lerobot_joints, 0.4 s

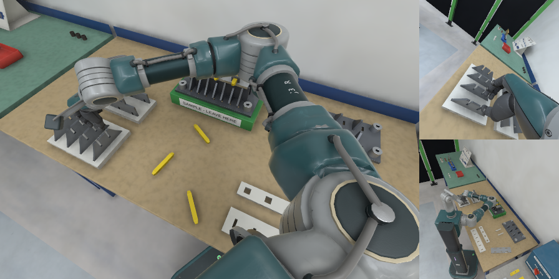R joints 86 34 -90 107 52 -62 57, 573 23 112, 8 4 -100, 90 42 9, 19, tips 15 30 125, 24 64 126, 7 64 126, -10 40 66, -22 39 59. Torso joints 681. Base. Head -35 56. Camera 112 -44 541, 46 -32 -83, -57 -82 0
{"j1.pos": 85.6, "j2.pos": 34.1, "j3.pos": -90.4, "j4.pos": 106.5, "j5.pos": 51.8, "j6.pos": -61.6, "j7.pos": 56.6, "grip.pos": 20, "thumb_x.pos": 15.4, "thumb_y.pos": 29.8, "thumb_z.pos": 124.8, "index_x.pos": 23.9, "index_y.pos": 64.1, "index_z.pos": 125.6, "middle_x.pos": 6.6, "middle_y.pos": 64.0, "middle_z.pos": 125.9, "ring_x.pos": -10.1, "ring_y.pos": 39.8, "ring_z.pos": 66.3, "little_x.pos": -21.6, "little_y.pos": 38.5, "little_z.pos": 59.3, "t1.pos": 681.5, "forward.pos": 0.0, "left.pos": 0.0, "turn_left.pos": 0.0, "pan.pos": -35.0, "tilt.pos": 55.9}

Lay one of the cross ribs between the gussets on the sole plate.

{"j1.pos": 83.5, "j2.pos": 32.4, "j3.pos": -90.9, "j4.pos": 105.1, "j5.pos": 51.2, "j6.pos": -57.6, "j7.pos": 53.2, "grip.pos": 20, "thumb_x.pos": 15.5, "thumb_y.pos": 30.2, "thumb_z.pos": 124.8, "index_x.pos": 23.8, "index_y.pos": 64.2, "index_z.pos": 125.6, "middle_x.pos": 6.6, "middle_y.pos": 64.4, "middle_z.pos": 125.9, "ring_x.pos": -10.2, "ring_y.pos": 40.2, "ring_z.pos": 65.9, "little_x.pos": -21.0, "little_y.pos": 38.8, "little_z.pos": 58.7, "t1.pos": 681.3, "forward.pos": 0.2, "left.pos": 0.2, "turn_left.pos": 0.0, "pan.pos": -34.9, "tilt.pos": 56.0}
